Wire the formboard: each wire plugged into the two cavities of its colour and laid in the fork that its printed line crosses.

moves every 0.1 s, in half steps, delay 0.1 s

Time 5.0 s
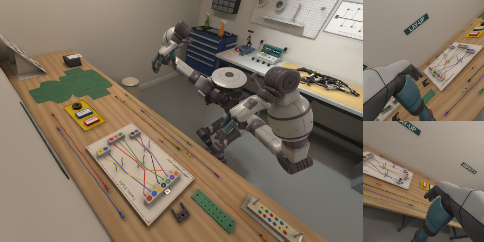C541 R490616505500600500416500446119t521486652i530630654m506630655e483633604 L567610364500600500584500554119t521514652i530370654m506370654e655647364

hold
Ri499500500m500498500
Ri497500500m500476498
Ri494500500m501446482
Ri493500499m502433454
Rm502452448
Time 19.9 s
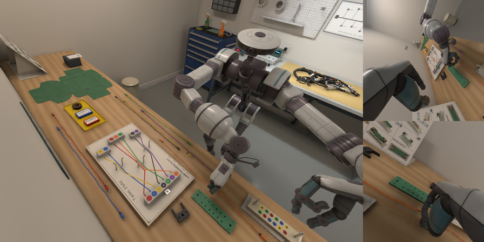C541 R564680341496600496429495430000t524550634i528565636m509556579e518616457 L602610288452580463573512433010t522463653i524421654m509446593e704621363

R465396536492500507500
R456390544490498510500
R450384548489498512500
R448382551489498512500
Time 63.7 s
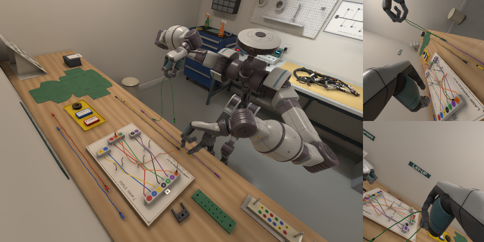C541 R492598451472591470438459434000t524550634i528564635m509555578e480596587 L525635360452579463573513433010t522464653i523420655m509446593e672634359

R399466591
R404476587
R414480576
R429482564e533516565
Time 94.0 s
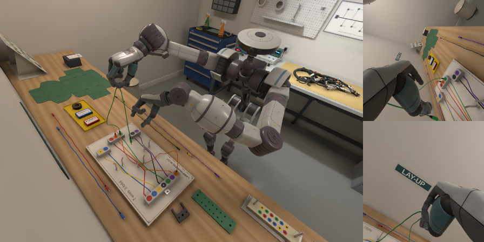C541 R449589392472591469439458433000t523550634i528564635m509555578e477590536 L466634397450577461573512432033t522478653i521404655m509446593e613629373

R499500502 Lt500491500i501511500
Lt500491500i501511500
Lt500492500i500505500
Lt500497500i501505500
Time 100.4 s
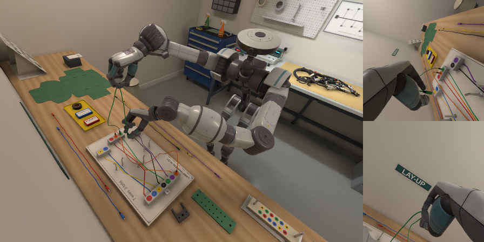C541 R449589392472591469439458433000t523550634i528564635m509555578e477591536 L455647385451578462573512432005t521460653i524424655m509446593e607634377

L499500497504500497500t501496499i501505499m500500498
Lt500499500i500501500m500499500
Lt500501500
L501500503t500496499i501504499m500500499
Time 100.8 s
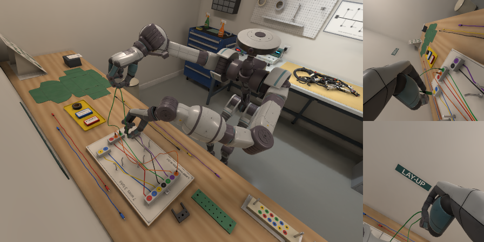C541 R449589392472591469439458433000t523550634i528564635m509555578e477591536 L455647385452579463573513433003t522459653i524426655m509445593e606633377

Lt500500501i500501500m500501500
Lt499497501i500503501
Lt500498501i500502501m500500501
Lt500495500i501505500
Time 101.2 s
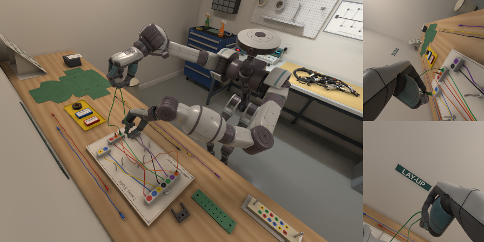C541 R449589392472591469439458433000t523550634i528564635m509555578e477591536 L455647385452579463573512433000t521456654i524429656m509446593e607633377

Lt500494500i501507500
Lt500498499i500503499
Lt500491497i501509497m500500498
Lt501484495i502515495m500501496
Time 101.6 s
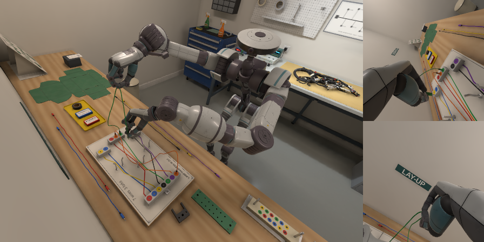C541 R449589392472591469439458433000t523550634i528564635m509555578e477591536 L455647385452579463573513433000t521455653i524432655m509446593e606633377

Lt502481494i503518494
Lm500500496
Lm500500496
Lt502488496i502512496m500500496
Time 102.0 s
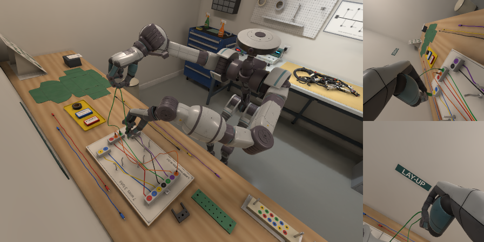C541 R449589392472591469439458433000t523550634i528564635m509555578e477591536 L455647385452579463573513433000t520453653i525433655m509446587e607633377

Lt502492498i502508498m500500496
Lm500500496
Li501509497m500500496
Lt502491498m500500497
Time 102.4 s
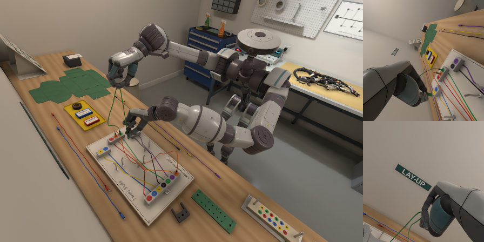C541 R449589392472591469439458433000t523550634i528564635m509555578e477591536 L455647385452579463573513433000t521454654i525433656m509446582e607633377

Lt501492498i500507498m500500499
Lt501497499i500501499m500500504
Lt501504499i499493499m500499509
Lt501506499i499491499m500498510
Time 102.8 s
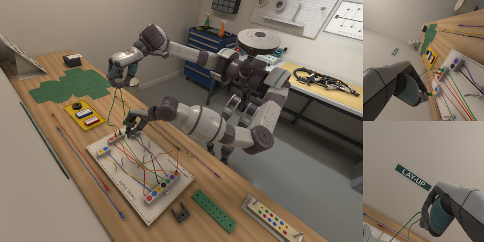C541 R449589392472591469439458433000t523550634i528564635m509555578e477591536 L455647385452579463573513433000t521455654i524431655m509446585e607633377

Lt501506499i499491499m500499508
Lt500504500i499495500m500500503
Li500499500m500501501
hold
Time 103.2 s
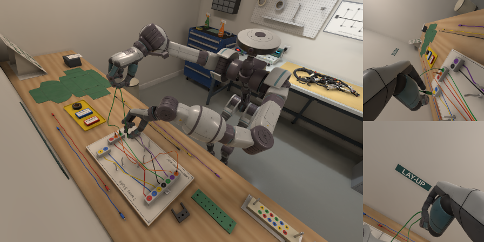C541 R449589392472591469439458433000t523550634i528564635m509555578e477591536 L455647385452579463573513433006t521461653i523423655m509445592e606633377

hold
hold
hold
L500498500
Lt500497500i500502500
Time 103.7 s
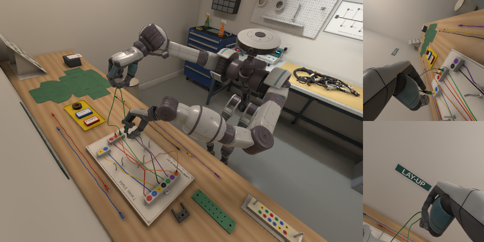C541 R449589392472591469439458433000t523550634i528564635m509555578e477591536 L455647385452579463573513433006t521461653i524423655m509446593e606633377

Lt500498500i500501500
Lt501494499i501505499m500500498
L500500500497500501500t500498500i500501500m500500501
Lt500496500i500503500
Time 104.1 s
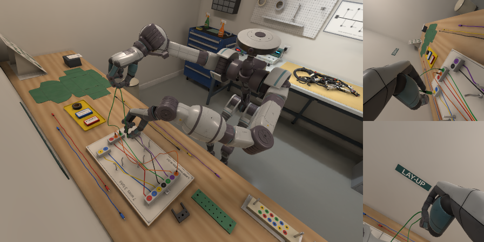C541 R449589392472591469439458433000t523550634i528564635m509555578e477591536 L455646385452579463573512433001t522457653i524426654m509446592e607633377

L500500500500500500500i500502501
Lt500497500
Lt500497500i501504500
Lt500497500i501505500
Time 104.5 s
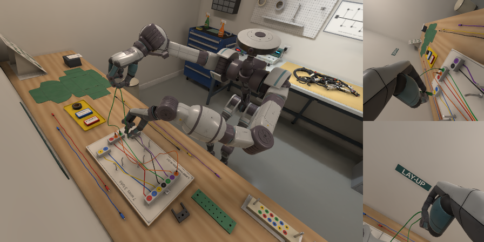C541 R449589392472591469439458433000t523550634i528564635m509555578e477591536 L455646385452579462573512433000t522454653i524428655m509446593e607633377

Lt500499500i500502500
Lt500495498i501506498m500500498
Lt501488496i502513495m500501496
Lt502484495i503516494
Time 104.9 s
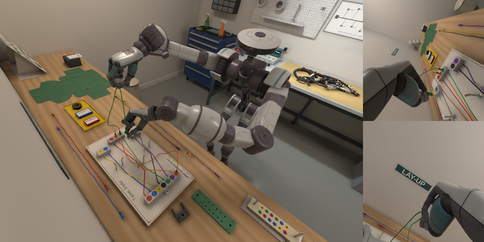C541 R449589392472591469439458433000t523550634i528564635m509555578e477591536 L455646385452579462573512433000t522453653i525431655m509446592e607633377

Lm500500496
Lm500500496
Lm500500496
Lm500500496
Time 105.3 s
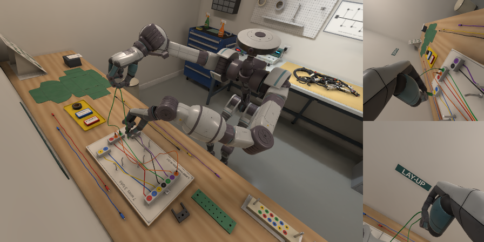C541 R449589392472591469439458433000t523550634i528564635m509555578e477591536 L455646385452579462573512433000t522452653i526432655m509446587e607633377

hold
Lt501485495m500500496
R505504496 L507500495
R513508489503500499500 L519498485m500500497
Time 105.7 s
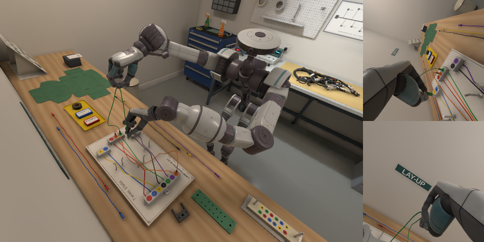C541 R449589392472591469439458433000t523550634i528564635m509555578e477591536 L456646385452579462573512433000t521452653i526432655m509446582e607633377

R530518473505500496500 L545498467502500501500m500499498
R550528457508500493500 L573498444504500505500e573512462
R568540441512500490500 L596498426506500506500m500498498
R576544434513500489500 L610496418506500506500
